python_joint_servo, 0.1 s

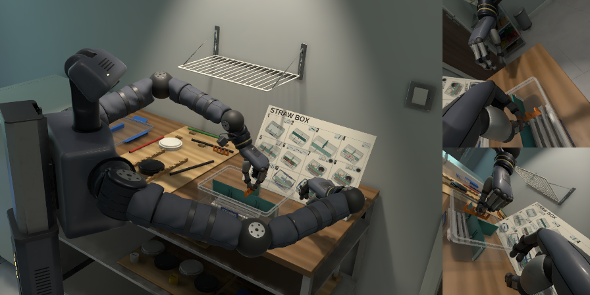R joints 70 37 -51 47 125 -82 -78, 657 -228 915, 9 49 -87, 14 86 50, 26, tips 15 26 124, 24 67 125, 6 67 125, -10 40 66, -22 39 59. L joints 105 15 -105 87 96 -48 16, 552 -75 914, -2 5 -100, -54 84 5, 0, tips 15 -37 124, 17 -54 125, 7 -45 63, -10 -43 56, -22 -42 50. Torso joints 579. Base. Camera -247 -1222 1705, 46 78 -43, 87 -48 6
right.servo_j([1.230, 0.646, -0.891, 0.822, 2.189, -1.431, -1.366])
right.gripper.move(0.026)
right.move_thumb(0.015, 0.026, 0.124)
right.move_index(0.024, 0.067, 0.125)
right.move_middle(0.006, 0.067, 0.125)
right.move_ring(-0.010, 0.040, 0.066)
right.move_little(-0.022, 0.039, 0.059)
left.servo_j([1.836, 0.259, -1.825, 1.516, 1.679, -0.830, 0.273])
left.gripper.move(0.000)
left.move_thumb(0.015, -0.037, 0.124)
left.move_index(0.017, -0.054, 0.125)
left.move_middle(0.007, -0.045, 0.063)
left.move_ring(-0.010, -0.043, 0.056)
left.move_little(-0.022, -0.042, 0.050)
torso.move(0.579)
base.move(0.000, 0.000, 0.000)

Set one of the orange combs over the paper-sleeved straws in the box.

right.servo_j([1.229, 0.646, -0.891, 0.825, 2.189, -1.430, -1.364])
right.move_index(0.024, 0.068, 0.126)
right.move_middle(0.006, 0.068, 0.125)
right.move_ring(-0.010, 0.041, 0.066)
right.move_little(-0.021, 0.039, 0.060)
left.servo_j([1.798, 0.230, -1.820, 1.489, 1.675, -0.819, 0.231])
left.move_thumb(0.016, -0.047, 0.121)
left.move_index(0.018, -0.043, 0.121)
left.move_middle(0.007, -0.044, 0.063)
left.move_little(-0.021, -0.041, 0.051)
